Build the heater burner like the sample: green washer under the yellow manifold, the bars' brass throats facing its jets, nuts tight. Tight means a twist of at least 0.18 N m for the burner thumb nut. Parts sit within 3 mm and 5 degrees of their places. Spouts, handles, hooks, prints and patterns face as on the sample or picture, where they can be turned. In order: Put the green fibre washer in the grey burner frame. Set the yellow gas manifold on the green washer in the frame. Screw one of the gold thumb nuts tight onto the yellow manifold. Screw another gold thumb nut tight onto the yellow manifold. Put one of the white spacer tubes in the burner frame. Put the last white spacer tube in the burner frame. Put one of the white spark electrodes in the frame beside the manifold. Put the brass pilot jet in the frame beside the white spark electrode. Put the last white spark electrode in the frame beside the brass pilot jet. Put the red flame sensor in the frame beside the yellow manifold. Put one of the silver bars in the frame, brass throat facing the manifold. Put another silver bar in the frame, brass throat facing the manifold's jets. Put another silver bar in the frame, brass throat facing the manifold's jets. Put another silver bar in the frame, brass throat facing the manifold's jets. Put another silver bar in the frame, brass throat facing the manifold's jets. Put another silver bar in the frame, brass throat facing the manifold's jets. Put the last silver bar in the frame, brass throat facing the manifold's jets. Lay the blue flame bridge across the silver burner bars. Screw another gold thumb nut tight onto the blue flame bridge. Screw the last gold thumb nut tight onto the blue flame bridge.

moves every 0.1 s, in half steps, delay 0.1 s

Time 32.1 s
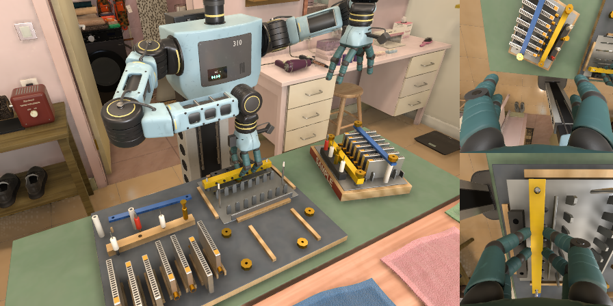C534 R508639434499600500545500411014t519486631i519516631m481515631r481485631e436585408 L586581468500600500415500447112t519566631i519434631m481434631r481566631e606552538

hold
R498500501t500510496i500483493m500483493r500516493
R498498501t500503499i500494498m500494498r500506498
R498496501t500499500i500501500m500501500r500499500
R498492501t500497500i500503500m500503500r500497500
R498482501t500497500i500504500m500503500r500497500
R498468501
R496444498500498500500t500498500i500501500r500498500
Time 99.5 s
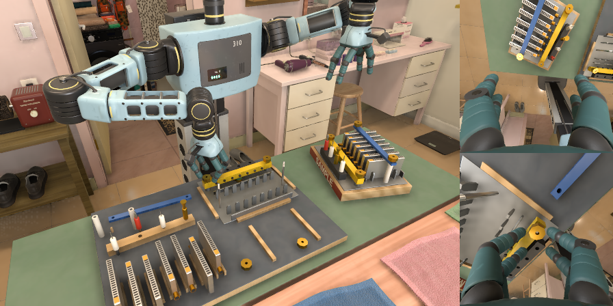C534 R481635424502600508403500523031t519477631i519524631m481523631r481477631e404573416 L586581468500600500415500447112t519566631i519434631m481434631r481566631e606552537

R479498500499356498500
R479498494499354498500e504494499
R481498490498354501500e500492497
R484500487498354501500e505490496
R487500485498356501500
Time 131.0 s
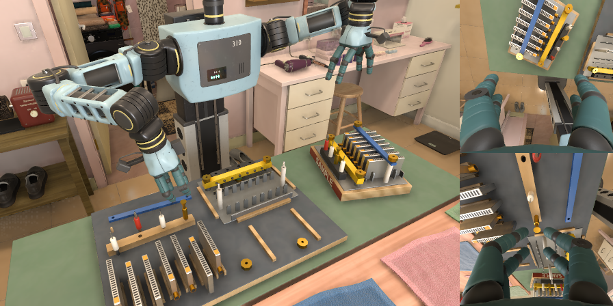C534 R465618385525596510470498596022t519481631i519519631m481519631r481481631e392571426 L586581468500600500415500447112t519566631i519434631m481434631r481566631e606552538

R468522487498486494500
R487518497
hold
hold
hold
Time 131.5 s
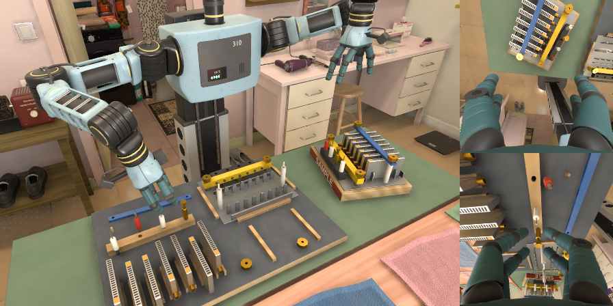C534 R459622383528595511462500593022t519481631i519519631m481519631r481481631e388571429 L586581468500600500415500447112t519566631i519434631m481434631r481566631e606552538

R500508503
R500520503
R500538503
R500550503
R500550503
R500540503
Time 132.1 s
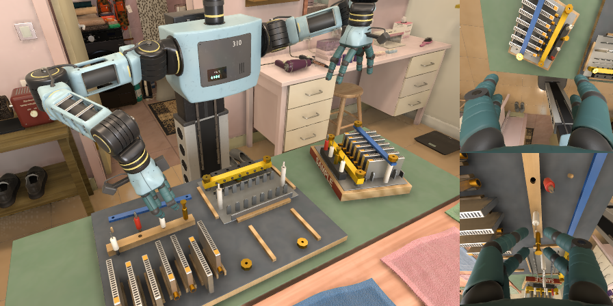C534 R459629383528596511462500593022t519481631i519519631m481519631r481481631e388572429 L586581468500600500415500447112t519566631i519434631m481434631r481566631e606552538

R500528503
R498518501t500505500i500494500m500495500r500505500
R498510501
R498506501t500505500i500494500m500495500r500505500
Rt500505500i500494500m500495500r500505500
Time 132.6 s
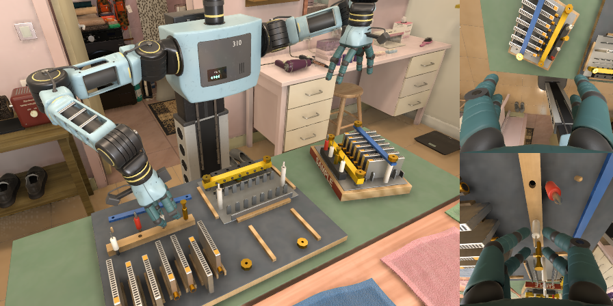C534 R459635383528595511462500593014t519485631i519514631m481516631r481484631e389573429 L586581468500600500415500447112t519566631i519434631m481434631r481566631e606552538

Rt500505500m500495500r500505500
Rt500502499i500496498m500497499r500502499
Rt500506497i500489495m500492496r500508496
Rt500510495i500481491m500486493r500514493
Rt500512494i500480490m500485492r500516492
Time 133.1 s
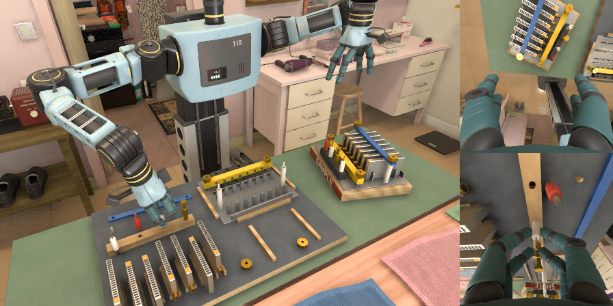C534 R459635383528596511462500593008t519488631i519512631m481508629r481492629e389573429 L586581468500600500415500447112t519566631i519434631m481434631r481566631e606552538

R500496503t500513494i500480490m500488494
R500490503t500512495
R501476502
R503460503
R506438510501498502500
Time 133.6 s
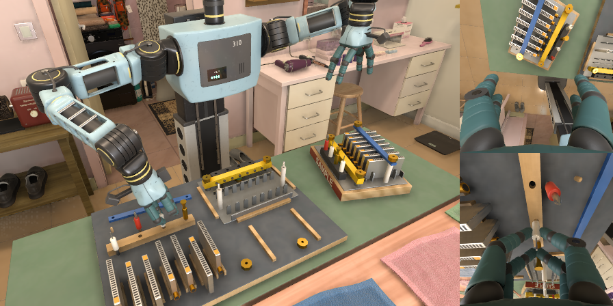C534 R459634383528596511462500593007t519488630i519511631m481506628r481494628e388572429 L586581468500600500415500447112t519566631i519434631m481434631r481566631e606552538

R512422524501494502500
R531424552498484501500
R548440582498476501500
R566460612498468501500
R578474630501462502500
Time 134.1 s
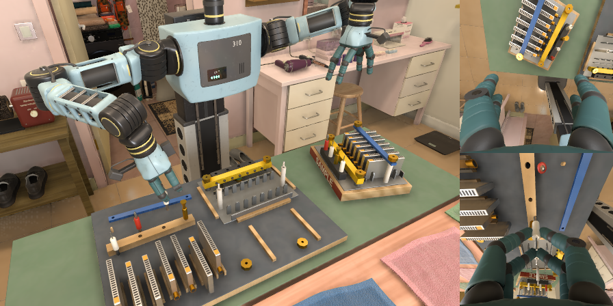C534 R463619390526596512456501590007t519488630i519511631m481506628r481494628e388571430 L586581468500600500415500447112t519566631i519434631m481434631r481566631e606552538

R582484641503458500500e527502470
R583488642503458500500e539502459
R582492641503460500500e548506452
R578500633503462497500e563510447
R562526608503468497500
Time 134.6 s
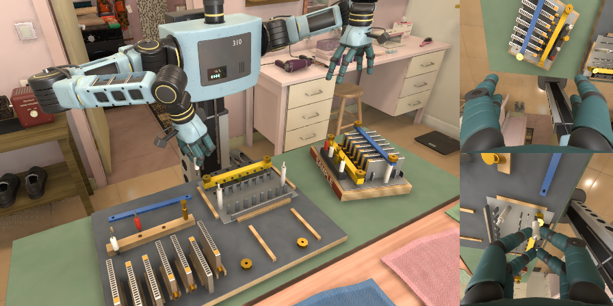C534 R480615419520596518432500573007t519488630i519511631m481506628r481494628e394571424 L586581468500600500415500447112t519566631i519434631m481434631r481566631e606552538

R543552579503476497500
R523560546
R509550524
R501530507
hold
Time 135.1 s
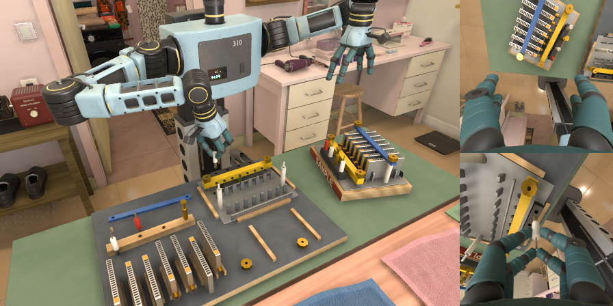C534 R488625435518596523421500561007t519488630i519511631m481506628r481494628e402576418 L586581468500600500415500447112t519566631i519434631m481434631r481566631e606552538

hold
hold
hold
R500504503500500503500
R498510501501500504500
R498516501501500504500
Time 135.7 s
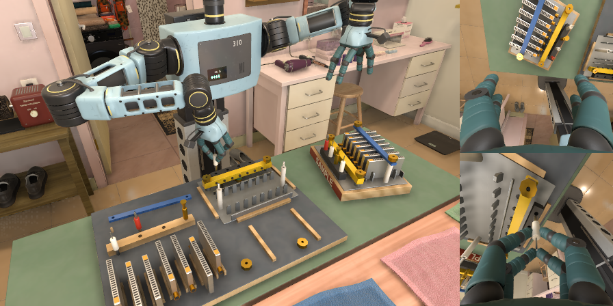C534 R488626435517596523421499561007t519488630i519511631m481506628r481494628e403576417 L586581468500600500415500447112t519566631i519434631m481434631r481566631e606552538

R500520500
R498522501
R500526503
R498528501
R498528501
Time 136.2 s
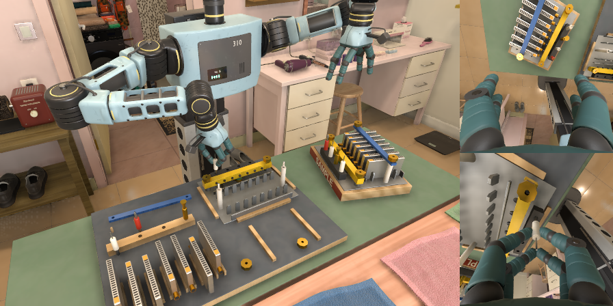C534 R488631435516596523421498561007t519488630i519511631m481506628r481494628e404578417 L586581468500600500415500447112t519566631i519434631m481434631r481566631e606552538

R498520501
hold
hold
hold
R498500501t500506498i500489496m500494498r500506498
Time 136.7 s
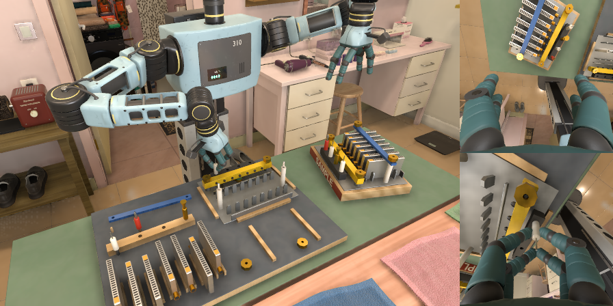C534 R488634435516596523421498561007t519488630i519511631m481506628r481494628e404579417 L586581469500600500415500447112t519566631i519434631m481434631r481566631e606552538

R498498501t500500501i500501500m500499500r500499500
R498496501t500498500i500502500m500502500r500498500
R500492503t500496500i500504500m500504500r500496500
R500482503t500496500i500503500m500504500r500496500
R498470501t500497500r500497500
R496446495i500503500m500505501r500495501
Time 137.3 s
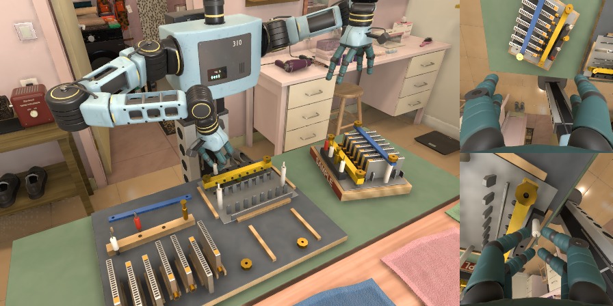C534 R488632435516596523421498561016t519483631i519516631m481510629r481490629e403578417 L586581468500600500415500447112t519566631i519434631m481434631r481566631e606552538

R493430485t500498500i500504500m500507502r500493502
R481428456t500498500m500507502r500493502
R467442426m500506502
R454464395r500497501
R445484376500500497500r500498501
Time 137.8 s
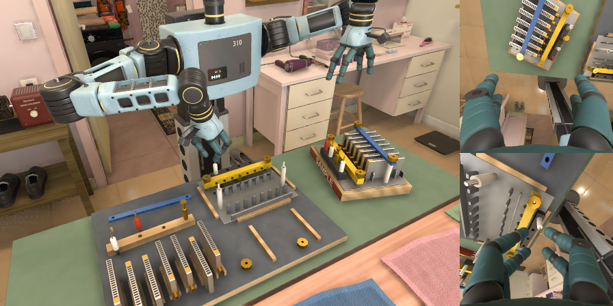C534 R485619426516596523421498561022t519481631i519519631m481518631r481483630e401574418 L586581468500600500415500447112t519566631i519434631m481434631r481566631e606552538

R441496367
R441502367m500501500
R446504380497500500500
R455506400497500500500
R469514432
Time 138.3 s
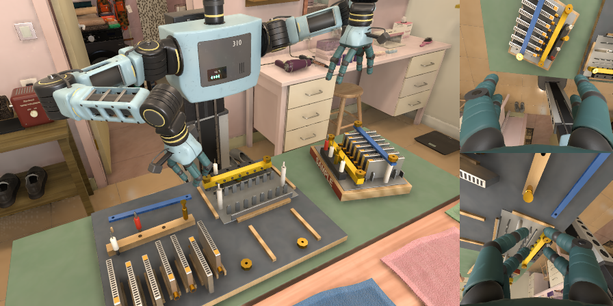C534 R473619396518595524421499561022t519481631i519519631m481519631r481481631e397573421 L586581468500600500415500447112t519566631i519434631m481434631r481566631e606552538

R482520463497500500500
R493518485
hold
hold
hold
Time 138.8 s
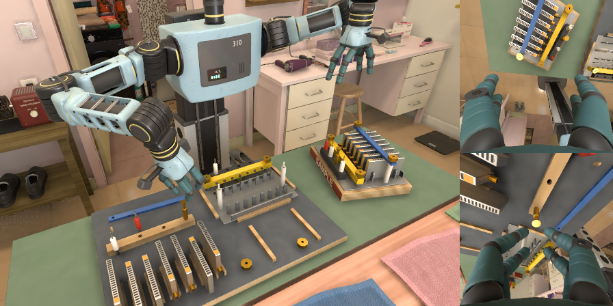C534 R471621391518596523421500561022t519481631i519519631m481519631r481481631e398574421 L586581468500600500415500447112t519566631i519434631m481434631r481566631e606552538

R500500503
hold
R500504503
R500512503
R500526503
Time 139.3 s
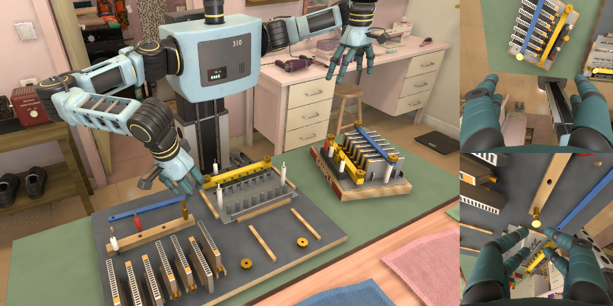C534 R471622391518596523421500561022t519481631i519519631m481519631r481481631e398574421 L586581468500600500415500447112t519566631i519434631m481434631r481566631e606552538

R498544501
R498554501e502504499
R498550501
R500538503
R500526503
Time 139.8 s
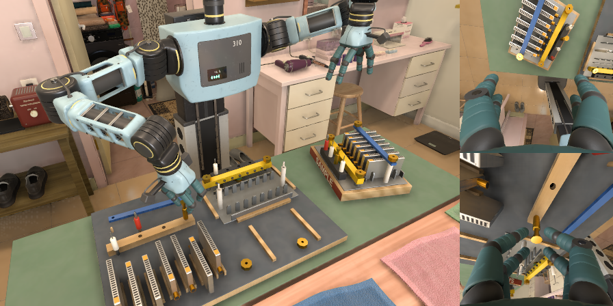C534 R471632391518596523421500561022t519481631i519519631m481519631r481481631e398575421 L586581468500600500415500447112t519566631i519434631m481434631r481566631e606552538

R500518503t500505500i500494500m500495500r500505500
hold
R500504503i500494500m500495500r500506500
Rt500505500i500494500m500495500r500506500
Rm500495500r500505500
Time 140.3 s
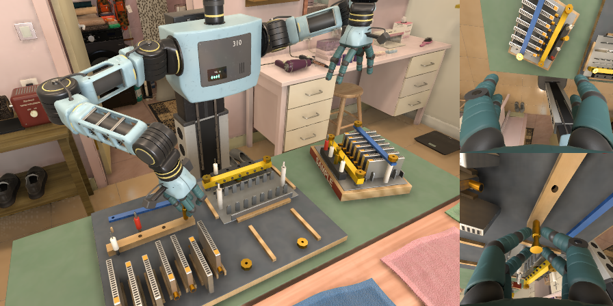C534 R471635391518596523421500561011t519486631i519513632m481514631r481487631e398576421 L586581468500600500415500447112t519566631i519434631m481434631r481566631e606552538

Rt500501500i500496499m500497499r500503499
Rt500505497i500489495m500491496r500509496
Rt500510495i500482491m500486493r500515492
Rt500512494i500481490m500485492r500515492
R498496501t500512495i500481490m500487493r500513493
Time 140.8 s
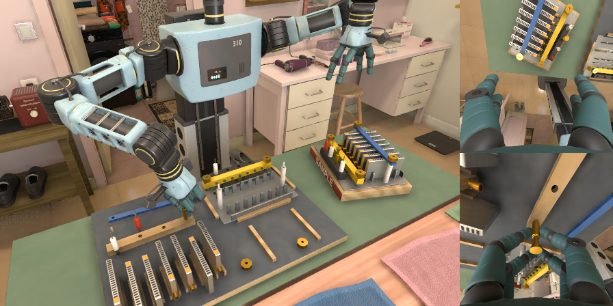C534 R471635391518596523421500561007t519488630i519511631m481507629r481495628e398576421 L586581468500600500415500447112t519566631i519434631m481434631r481566631e606552538

R498488501i500481491
R500474500m500488494
R502456506
R507434515
R517422533
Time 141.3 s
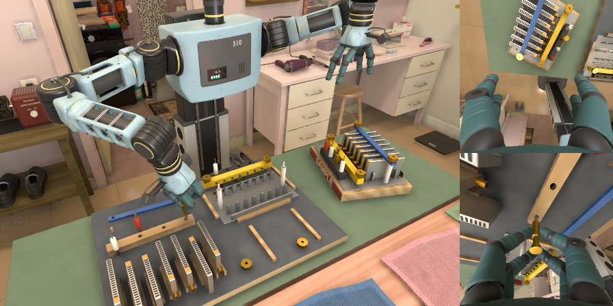C534 R471628391518596523421500562007t519488630i519511631m481506628r481495628e397574421 L586581468500600500415500447112t519566631i519434631m481434631r481566631e606552538

R537428566
R554444598
R568458621
R575466633
R577470639
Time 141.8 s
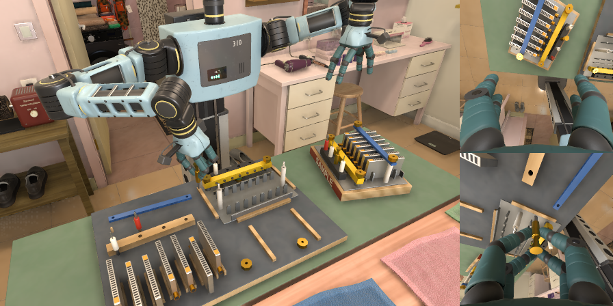C534 R482616411518596522421500562007t519488630i519511631m481506628r481495628e399573420 L586581468500600500415500447112t519566631i519434631m481434631r481566631e606552538

R576478637e556498464
R571490628e564500462
R559514610e558506467
R542546577
R523566546
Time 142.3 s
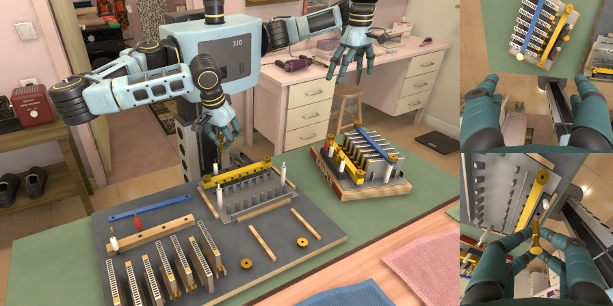C534 R495615435517596522421500561007t519488630i519511631m481506628r481495628e409573414 L586581468500600500415500447112t519566631i519434631m481434631r481566631e606552538

R510564521
R502548509
R498526504
hold
hold
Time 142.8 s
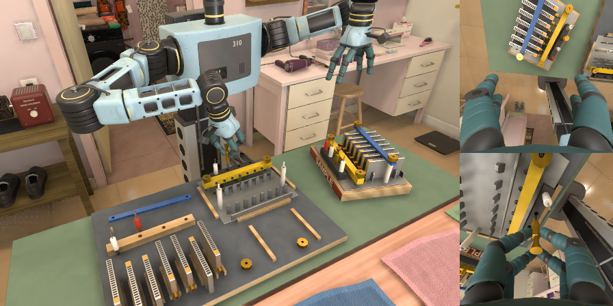C534 R497626439518596523421500561007t519488630i519511631m481506628r481495628e412577413 L586581468500600500415500447112t519566631i519434631m481434631r481566631e606552538

hold
R498504501
R498510501501500502500
R498516501
R498518501
R498522501
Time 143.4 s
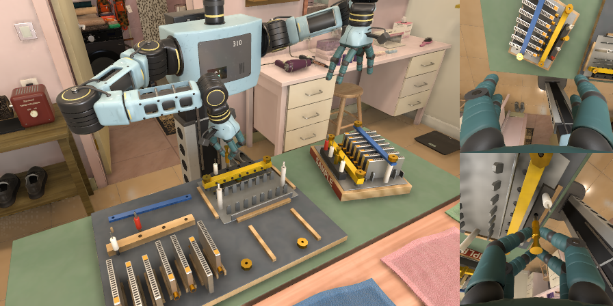C534 R497628439517596524421499561007t519488630i519511631m481506628r481495628e413578413 L586581468500600500415500447112t519566631i519434631m481434631r481566631e606552538

R497526503
R497528503
R497528503
R498520501
hold
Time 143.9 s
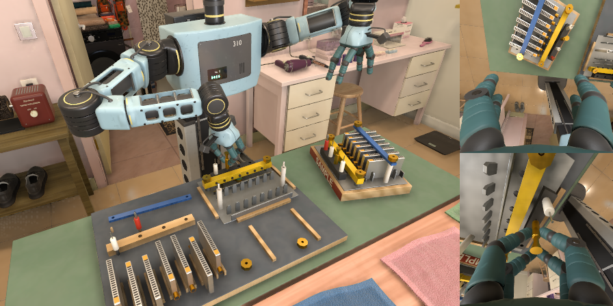C534 R497634439517596524421499561007t519488630i519511631m481506628r481495628e412581413 L586581468500600500415500447112t519566631i519434631m481434631r481566631e606552538

hold
hold
R498500501t500506498i500490496m500494497r500506497
R500498500t501500500i500501500m500499500r500499500
R500494500t500498500i500502500m500502500r500498500
R498492501t500496500i500504500m500504500r500496500
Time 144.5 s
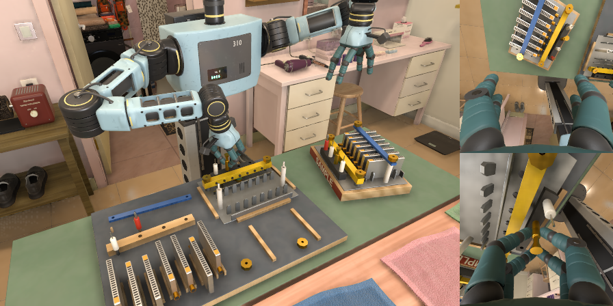C534 R497634439517596524421499561010t519487630i519513631m481507629r481493629e412581413 L586581468500600500415500447112t519566631i519434631m481434631r481566631e606552538

R498482501t500496500i500503500m500504500r500497500
R500468503t500497500r500497500
R500440503i500503500m500506501r500494501
R498418501m500506502r500493502
R488404492500502500500t500499501i500502500m500506502r500493502
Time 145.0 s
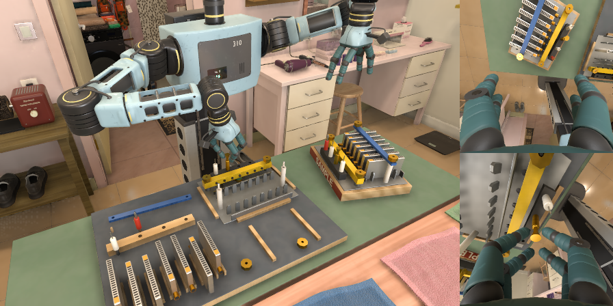C534 R497627439517596523421499561018t519483630i519517631m481513629r481488629e413579413 L586581468500600500415500447112t519566631i519434631m481434631r481566631e606552538

R475406477t500498501i500502500m500505502r500494502
R448432447500506500500i500502500m500504501r500496501
R425462420500508500500
R404490398500512500500
R396504389500512500500
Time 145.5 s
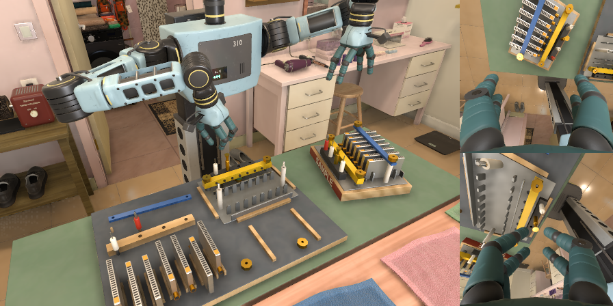C534 R488612429519596523424500564022t519481631i519519631m481519631r481481631e405573416 L586581468500600500415500447112t519566631i519434631m481434631r481566631e606552538

R392512387498512501500
R392514387498512501500
R394516386498512501500
R394516386498512501500
R392516384498512501500
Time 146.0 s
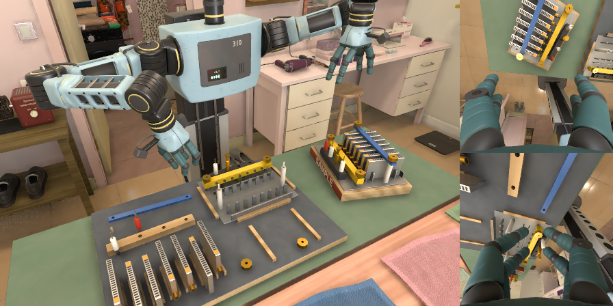C534 R464615401521595521430500572022t519481631i519519631m481519631r481481631e388570430 L586581468500600500415500447112t519566631i519434631m481434631r481566631e606552538

R391516385498514501500
R391516385498514501500
R393516389497512503500
R404514398497510503500
R418516412497510503500
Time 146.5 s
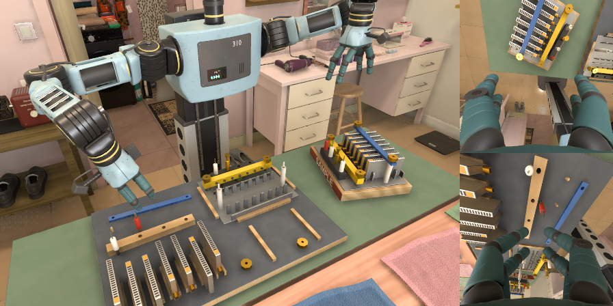C534 R442618376524595519437500578022t519481631i519519631m481519631r481481631e388571430 L586581468500600500415500447112t519566631i519434631m481434631r481566631e606552538

R443520441
R466526466
R484520487498502501500
hold
hold
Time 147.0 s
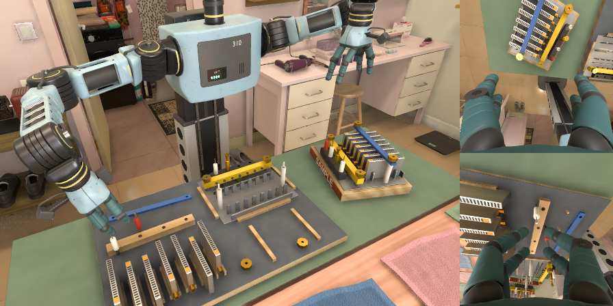C534 R434622367524595518440500580022t519481631i519519631m481519631r481481631e390572427 L586581468500600500415500447112t519566631i519434631m481434631r481566631e606552538

hold
R501508502
R500520503
R500538503
R500550506
R500550503
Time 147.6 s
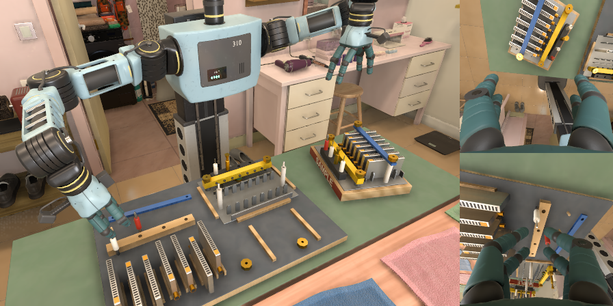C534 R434625367524595518440500580022t519481631i519519631m481519631r481481631e390572427 L586581468500600500415500447112t519566631i519434631m481434631r481566631e606552538

R500542503
R500528503
R500520503t500506500i500495500m500495500r500505500
R500510503498500501500
R500506503t500506500i500495500m500495500r500505500
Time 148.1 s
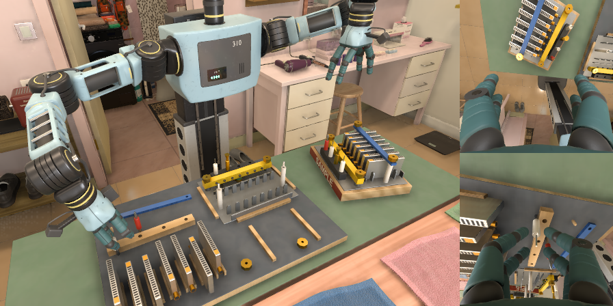C534 R434634367524595518440500580021t519482631i519519631m481519631r481482631e390574427 L586581468500600500415500447112t519566631i519434631m481434631r481566631e606552538

Rt500505500i500494500m500495500r500505500
Ri500495500m500495500r500505500
Rt500504498i500495498m500495498r500505498
Rt500508496i500488494m500490495r500510495
Rt500512494i500482491m500485492r500515492
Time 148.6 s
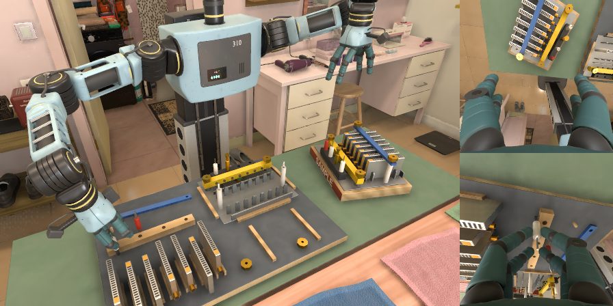C534 R434635367523596518440500580009t519488631i519513632m481510630r481490630e390574427 L586581468500600500415500447112t519566631i519434631m481434631r481566631e606552538

R501498502i500481491m500486493r500514493
R501496502t500512495i500481491m500488494r500512494
R501490502
R500480503
R500464503
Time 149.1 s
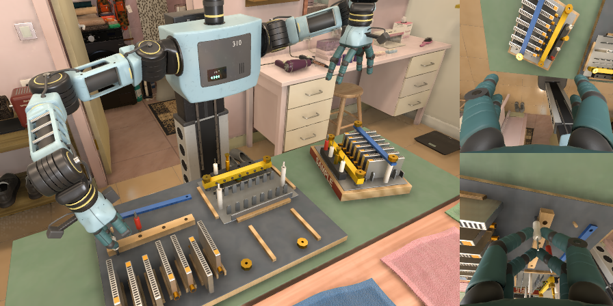C534 R434635367523596518440500580007t519490630i519513631m481506628r481495628e391574427 L586581468500600500415500447112t519566631i519434631m481434631r481566631e606552538

R501442504
R501422504
R505408509
R514406517
R537418537
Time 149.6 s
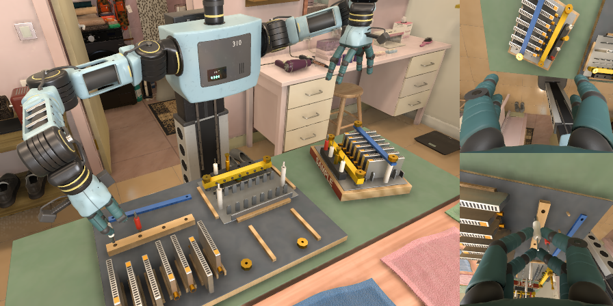C534 R435620367523596517440500580007t519490630i519513631m481506628r481495628e390571428 L586581468500600500415500447112t519566631i519434631m481434631r481566631e606552538

R559436560
R582458585
R598474601
R607484609
R610488612
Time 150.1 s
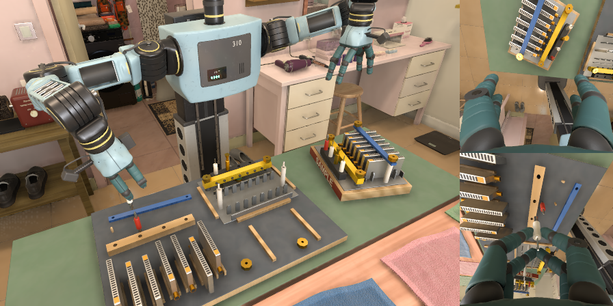C534 R447609380523596517440500580007t519490630i519513631m481506628r481495628e387570430 L586581468500600500415500447112t519566631i519434631m481434631r481566631e606552538

R610490612
R610490612
R610490612
R610490612e544508456 Le500500500
R609490615
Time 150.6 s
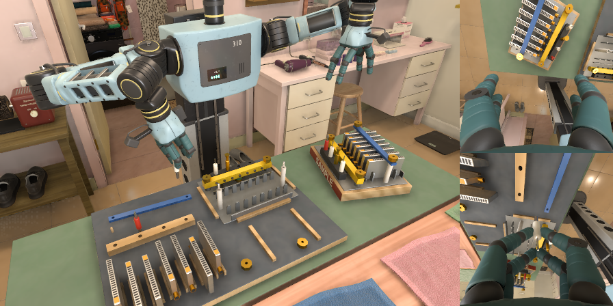C534 R472606407522596516440500580007t519490630i519513631m481506628r481495628e392571425 L586581468500600500415500447112t519566631i519434631m481434631r481566631e606552537

R611490613
R611490613
R608492610
R602502605
R591518596
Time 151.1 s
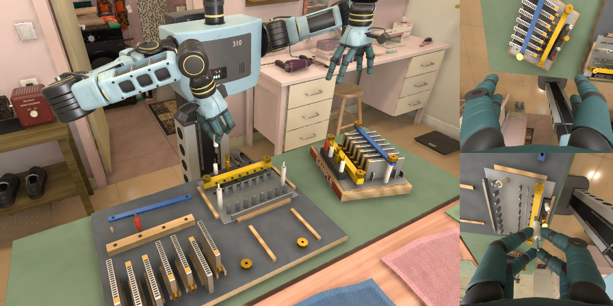C534 R496605431522596517440500580007t519490630i519513631m481506628r481495628e413573412 L586581468500600500415500447112t519566631i519434631m481434631r481566631e606552538

R566546572
R541570546e539526488
R516588523
R505590509
R498576504
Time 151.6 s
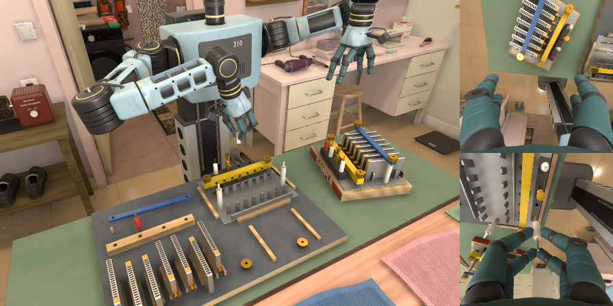C534 R507615442523596517440500580007t519490630i519513631m481506628r481495628e423577409 L586581469500600500415500447112t519566631i519434631m481434631r481566631e606552538

R498554501
R500530503
R500512503
hold
hold
